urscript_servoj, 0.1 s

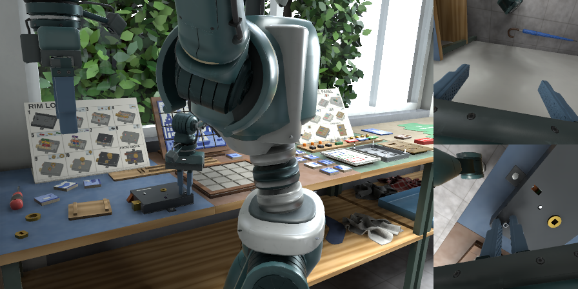R joints 36 65 -74 136 -130 83 -27, 257 -232 43, 1 -1 -100, 99 13 0, 14. L joints 18 128 4 137 133 -79 78, 252 299 359, -1 -1 -100, -64 76 0, 110. Torso joints 445. Base. Camera -84 737 452, 24 -94 -25, -97 -25 2
servoj([0.6360, 1.1408, -1.2993, 2.3731, -2.2629, 1.4419, -0.4677]) # right
rq_move(223) # right
servoj([0.3098, 2.2393, 0.0695, 2.3895, 2.3234, -1.3852, 1.3582]) # left
rq_move(0) # left
set_torso([0.445])
set_base([0.000, 0.000, 0.0000])

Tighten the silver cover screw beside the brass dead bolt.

servoj([0.7127, 1.1445, -1.3882, 2.3698, -2.2583, 1.4172, -0.9068]) # right
servoj([0.3086, 2.2380, 0.0667, 2.3927, 2.3196, -1.3812, 1.3599]) # left
set_torso([0.447])
